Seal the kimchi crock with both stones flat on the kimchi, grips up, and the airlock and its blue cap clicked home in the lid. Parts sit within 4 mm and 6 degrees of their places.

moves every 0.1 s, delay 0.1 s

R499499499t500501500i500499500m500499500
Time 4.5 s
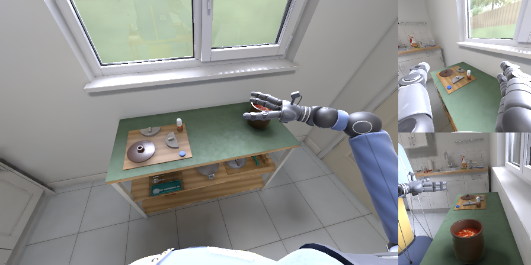C546 R561593376408507539540512591152t500408677i515590678m485590678e666643252

R493500500500500499500t500509500i500491500m500491500
R483501502500500497500t500512500i500488500m500488500
R472503505501499494500t500511499i500489499m500489499
R463505507502499490500t500508499i500490499m500490499
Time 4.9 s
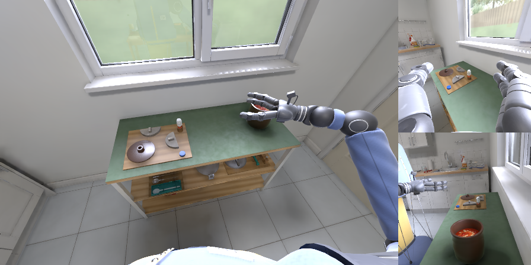C546 R556594377408510539540511591138t500419677i515579679m485579679e666643254

R458507507502499488500t500506500i500489500m500489500
R458506507502499486500t500506500i500488500m500488500
R461506506501498485500t500506500i500488500m500488500e490489550
R463506506501497485500t500507500i500488500m500488500e485491552
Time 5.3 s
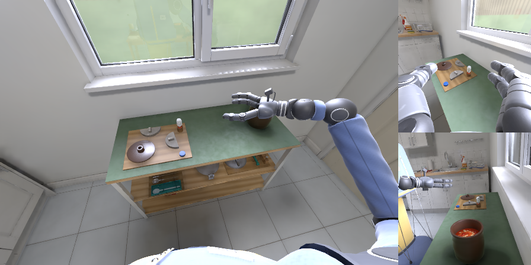C546 R540598380411525537539502592116t500427677i515565678m485565678e665638271

R464507506502497485500t500508500i500488500m500488500e485487552
R467506506502497485500t500509500i500488500m500488500e487481551
R468505505501496485500t500509500i500489500m500489500
R468506505501496484500t500509500i500495500m500495500
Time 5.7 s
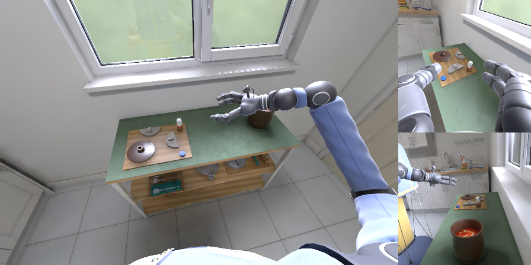C546 R525602383416542534534492594091t500437677i515551678m485551678e658633293

R468508505501495484500t500510500i500496500m500496500
R467508506500495484500t500510500
R469508505500495484500t500501500i500499500m500499500
R472507504500494485500t500511499i500489499m500489499
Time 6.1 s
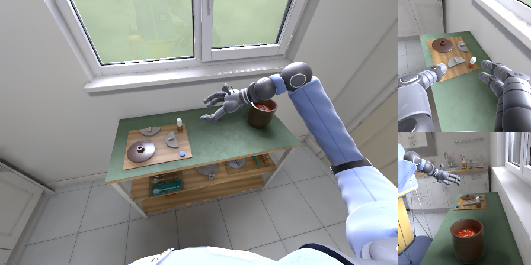C546 R512606386425560529524485596074t500449677i515546678m485546678e648623316

R474507504500494487500t500504500i500499500m500499500e482465539
R474507504500495487500t500513498i500492499m500492499e490454537
R475508504500494487500t500499500i500505500m500505500e489449536
R474509504499494487500e484450535
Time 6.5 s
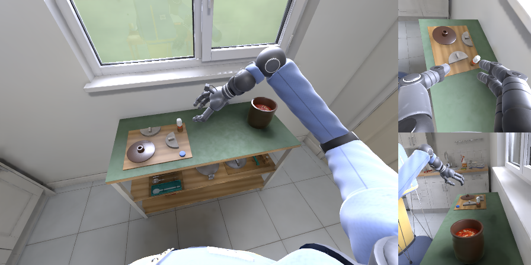C546 R501610387436573523513481597059t500458676i515540677m485540677e639609334

R472510505499494487500e478448535
R471512505499493486500e473448535
R470514505499492485500e467448534
R468517506498491485500e458446534
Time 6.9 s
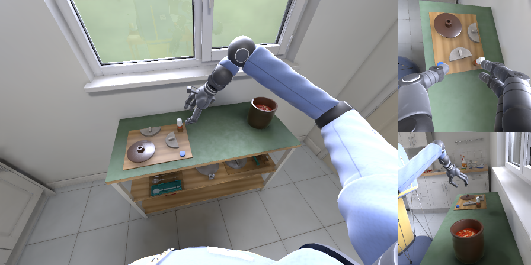C546 R490616390449585516499481598069t500454676i515545678m485545678e630587350

R464520506497490484500e450447533
R464524506497490484500e444447530
R465526506497490485500e443444525
R469529506497491487500
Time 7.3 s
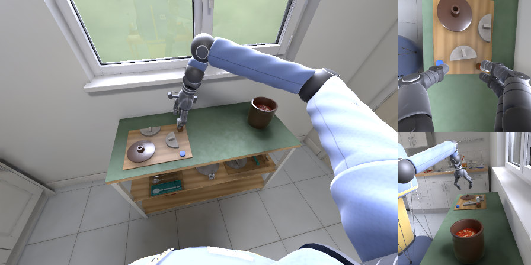C546 R476627392469595505481488597069t500454676i515545678m485545678e609564364

R472531505497492488500
R475535504497493490500
R479535503498494492500
R487531502499496494500
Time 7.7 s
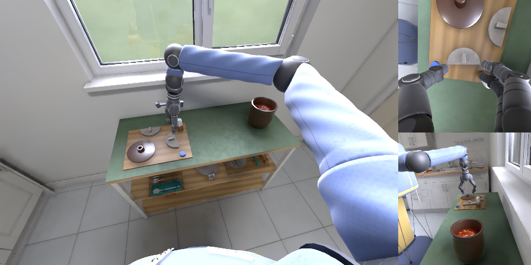C546 R466641395484599497468498595069t500454676i515545678m485545678e585556370

R493523500
R497513499500500499500
hold
hold
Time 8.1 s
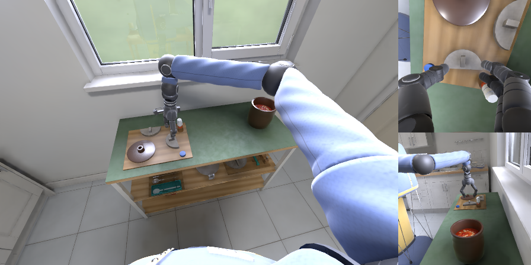C546 R464650395489599495466500594069t500454676i515545678m485545678e577561371

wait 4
Re493427500
R498498498
hold
hold
hold
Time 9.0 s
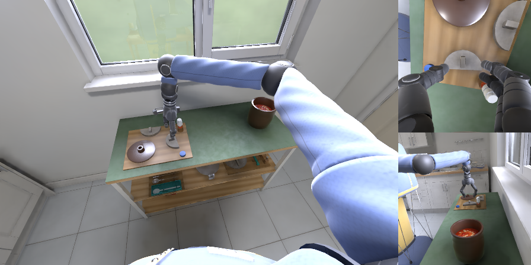C546 R463650395488599496466500594069t500454676i515545678m485545678e576561371

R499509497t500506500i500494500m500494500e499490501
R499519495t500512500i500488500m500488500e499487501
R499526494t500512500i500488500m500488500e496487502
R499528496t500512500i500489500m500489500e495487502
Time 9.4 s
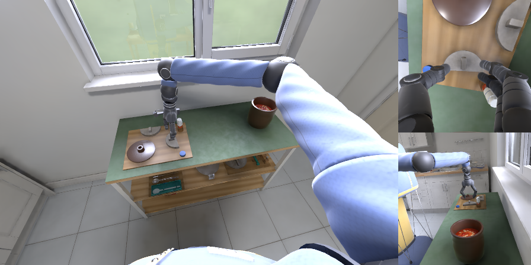C546 R463654394489599496466500594059t500459676i515540678m485540678e576557372

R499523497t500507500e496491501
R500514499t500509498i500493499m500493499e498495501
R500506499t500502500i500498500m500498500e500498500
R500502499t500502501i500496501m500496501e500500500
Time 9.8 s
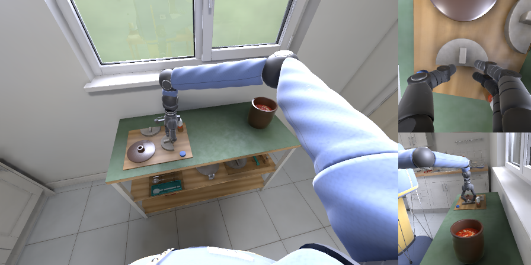C546 R463664393489599496466500594035t500471676i515529678m485529678e574552372

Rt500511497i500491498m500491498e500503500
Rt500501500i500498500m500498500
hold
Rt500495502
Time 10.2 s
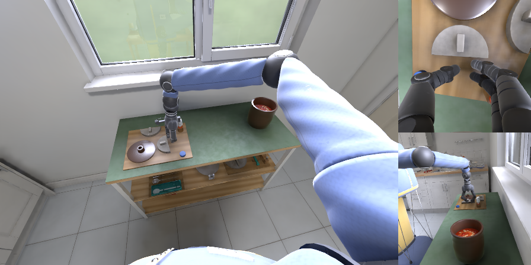C546 R463665393488599496466500594022t500479675i515522677m485522677e574552372

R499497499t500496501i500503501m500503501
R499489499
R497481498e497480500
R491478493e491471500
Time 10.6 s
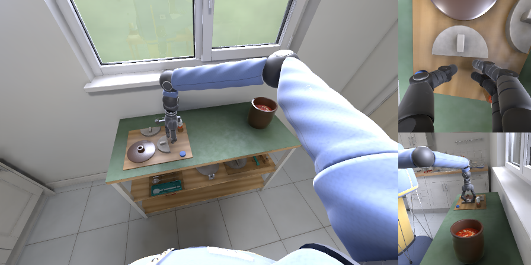C546 R463664393488599496466500594031t500472677i515526678m485526678e575552372

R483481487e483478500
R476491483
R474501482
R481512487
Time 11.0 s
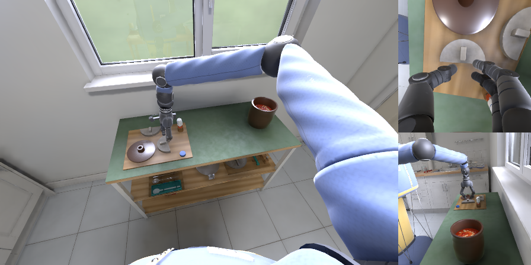C546 R457656389489599496466500594032t500472677i515527678m485527678e569542372

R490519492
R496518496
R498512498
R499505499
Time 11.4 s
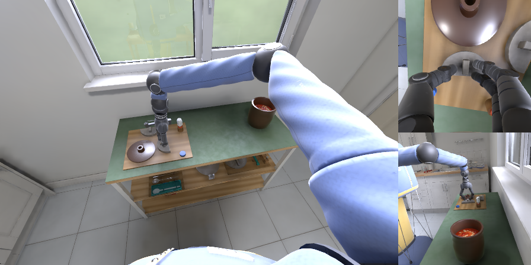C546 R452663385489599496466500594032t500472677i515527678m485527678e564548372

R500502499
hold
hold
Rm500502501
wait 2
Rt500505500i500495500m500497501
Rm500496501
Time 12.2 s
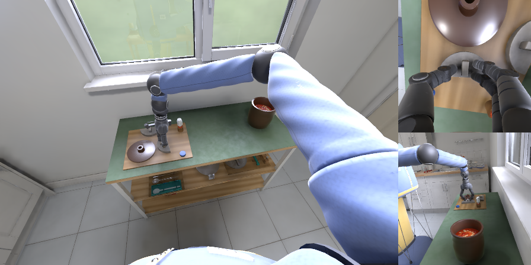C546 R452664386488599496466499594032t500472677i515527678m485526677e564549372

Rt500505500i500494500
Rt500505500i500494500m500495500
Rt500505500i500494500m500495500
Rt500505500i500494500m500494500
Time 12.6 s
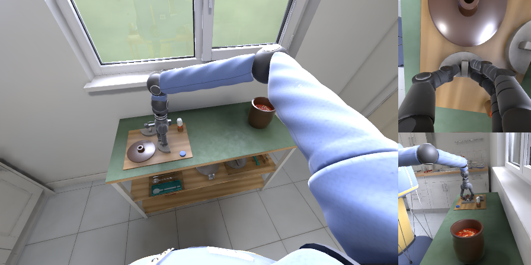C546 R452664386488599497466499594022t500478677i515520678m485524678e564548372

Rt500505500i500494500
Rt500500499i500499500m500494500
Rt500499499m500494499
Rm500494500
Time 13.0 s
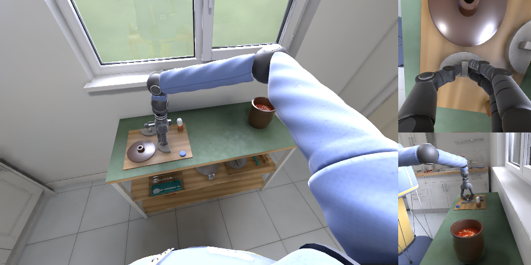C546 R452664386488599497466499594016t500481677i515517679m485521679e564548372

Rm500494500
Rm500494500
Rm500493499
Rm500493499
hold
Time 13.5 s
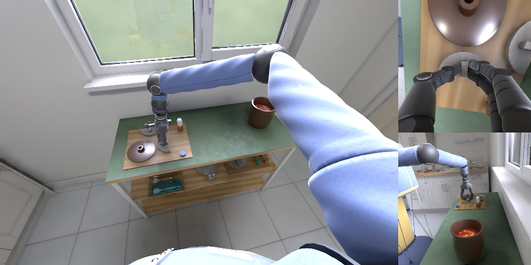C546 R452664386488599497466499594015t500480676i515517679m485516678e564548372

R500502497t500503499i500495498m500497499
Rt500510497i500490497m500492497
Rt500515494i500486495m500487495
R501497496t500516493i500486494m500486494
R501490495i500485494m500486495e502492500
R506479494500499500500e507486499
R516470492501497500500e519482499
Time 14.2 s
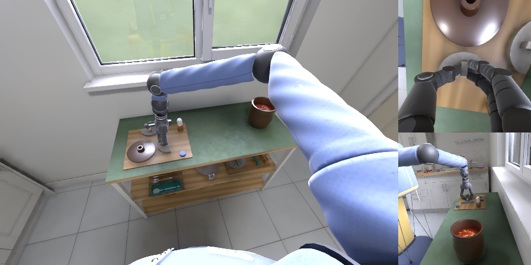C546 R452663385488599496466500594011t500482676i515515678m485515678e564547372

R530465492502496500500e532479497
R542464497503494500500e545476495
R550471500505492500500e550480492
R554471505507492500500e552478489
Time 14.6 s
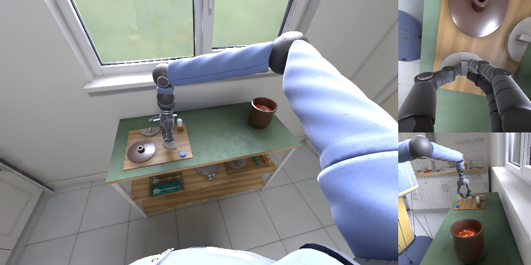C546 R464651383488599499460496592011t500482676i515515678m485515678e578539371

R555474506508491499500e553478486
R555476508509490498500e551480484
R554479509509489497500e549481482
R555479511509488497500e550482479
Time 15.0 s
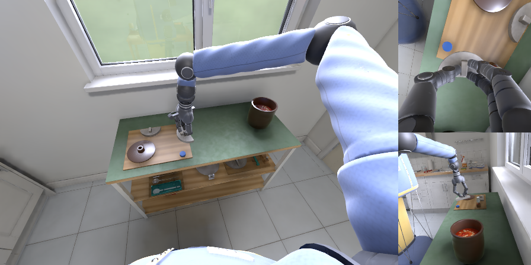C546 R487640386488599509448486584011t500482676i515515678m485515678e600529365

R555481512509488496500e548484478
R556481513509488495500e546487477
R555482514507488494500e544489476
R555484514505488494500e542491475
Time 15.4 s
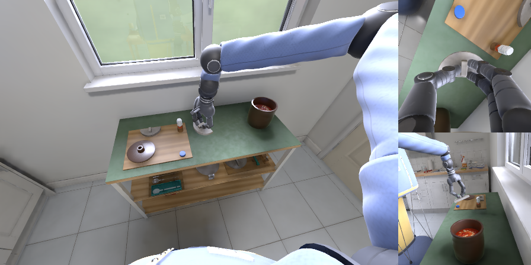C546 R510632392490597521433478571011t500482676i515515678m485515678e621521356

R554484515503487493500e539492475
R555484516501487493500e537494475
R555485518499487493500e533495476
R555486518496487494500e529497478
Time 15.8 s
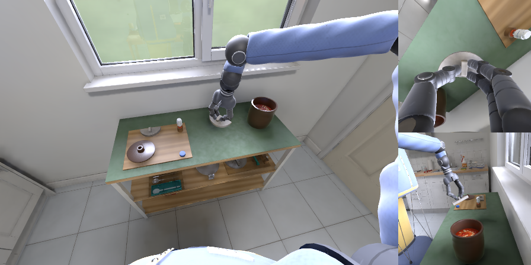C546 R534626399494597524419481556011t500482676i515515678m485515678e638517345

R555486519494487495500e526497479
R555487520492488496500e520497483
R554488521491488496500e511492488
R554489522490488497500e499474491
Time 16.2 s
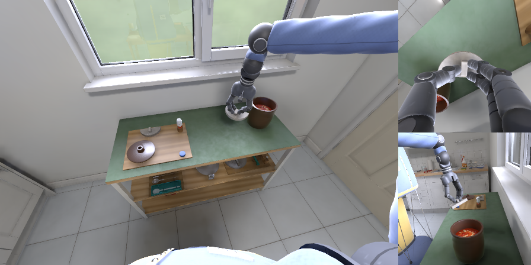C546 R558622407497599515409491541011t500482676i515515678m485515678e649516336

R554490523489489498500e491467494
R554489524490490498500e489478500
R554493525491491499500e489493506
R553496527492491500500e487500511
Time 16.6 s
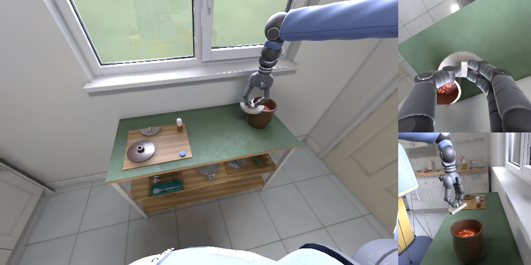C546 R582618417497600499403498526011t500482676i515515678m485515678e648505333

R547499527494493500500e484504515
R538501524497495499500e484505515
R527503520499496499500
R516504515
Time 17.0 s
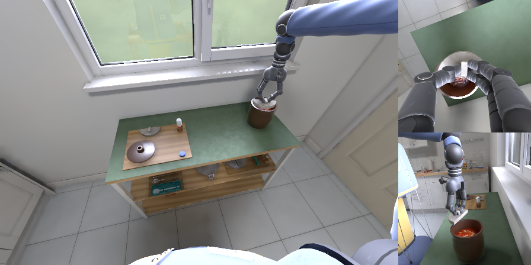C546 R602619427496599489401498516011t500482676i515515678m485515678e642505337

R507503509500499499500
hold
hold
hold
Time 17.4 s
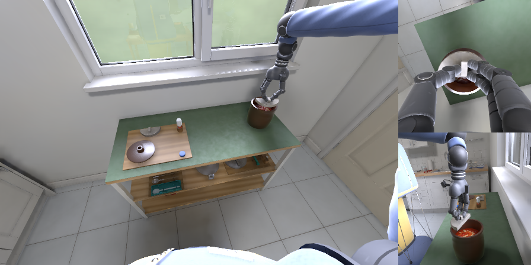C546 R607621432497599488401499513011t500482676i515515678m485515678e640507339

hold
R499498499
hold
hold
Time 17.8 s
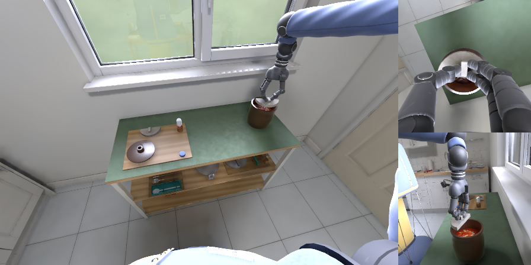C546 R607621432497599488401499513011t500482676i515515678m485515678e640507340

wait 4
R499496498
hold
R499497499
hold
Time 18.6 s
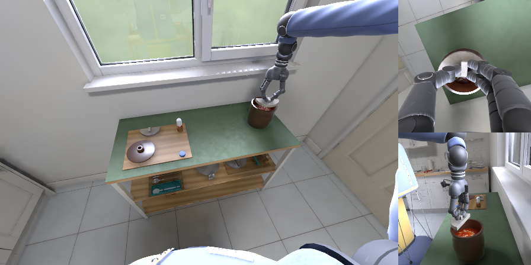C546 R607620432497599488401499513011t500482676i515515678m485515678e640507339

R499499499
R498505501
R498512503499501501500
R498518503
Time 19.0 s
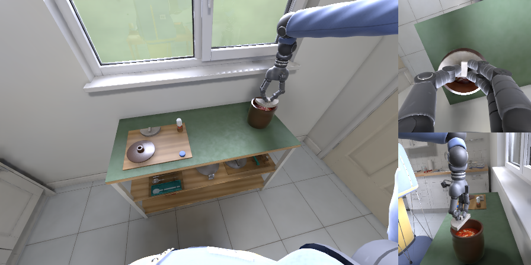C546 R607622433497599488401499514011t500482676i515515678m485515678e640508340

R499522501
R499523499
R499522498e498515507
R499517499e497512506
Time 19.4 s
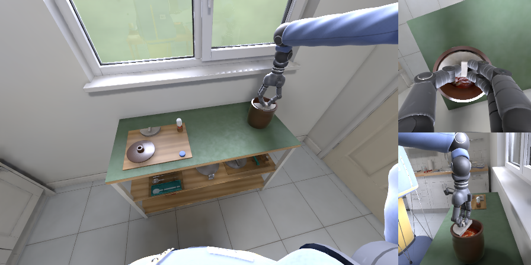C546 R607632433496599487401498514011t500482676i515515678m485515678e639514342

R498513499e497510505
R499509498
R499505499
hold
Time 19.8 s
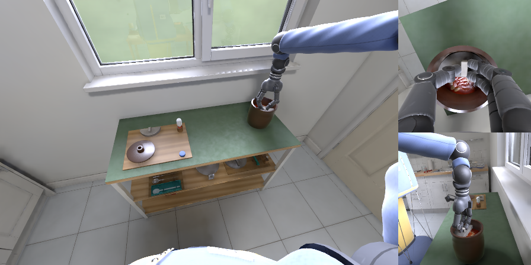C546 R606639433496599487401498514011t500482676i515515678m485515678e639517344

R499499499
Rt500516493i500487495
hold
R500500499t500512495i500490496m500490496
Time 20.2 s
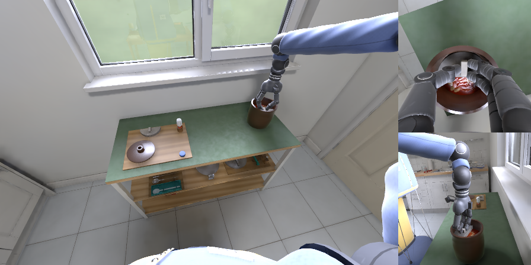C546 R606639434496599487401498514011t500482676i515515678m485515678e639517344

R500499499t500504499i500497499m500497499
R499498499t500499500i500501500m500501500
R499498499t500498500i500502500m500502500
Rt500497500i500503500m500503500
hold
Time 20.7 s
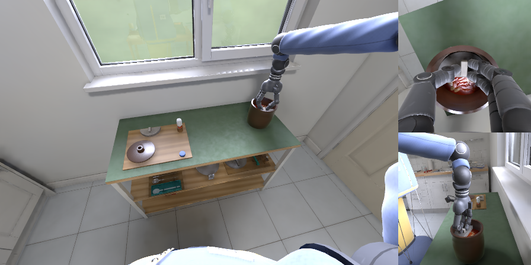C546 R607639434496599487401498514015t500479676i515517679m485516678e639517344

Rm500502500
R499497499t500498500i500504500m500505500
R499489501t500494500i500509499m500510500
R500480504
R500470507t500496500i500506500
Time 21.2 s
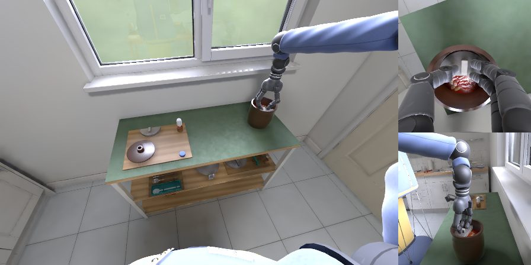C546 R607637434496599487401498514027t500474676i515524678m485524678e639517344

R499465508t500498500
R490470506
R477478502e484491507
R460486498502499499500e487492505
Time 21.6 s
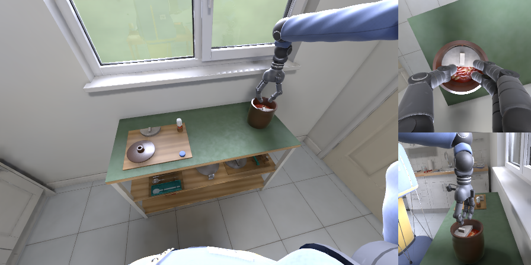C546 R604625437496599487401498514034t500471676i515527678m485528678e635511344

R447490494504498499500e490494504
R439495491507498499500e494497503
R438497491509497499500e496499502
R437499490510497500500e496501503
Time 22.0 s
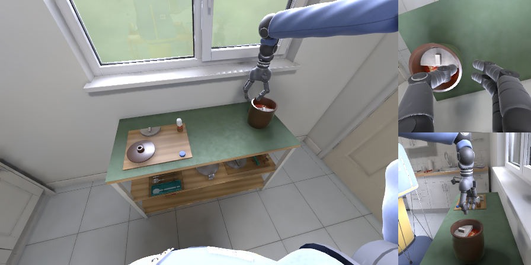C546 R582622436498600495401499512034t500471676i515528678m485528678e632507345

R437501489511497500500e495502504
R436502489512497501500e493502505
R437502489512496501500e490503507
R438503489511496502500e487504509
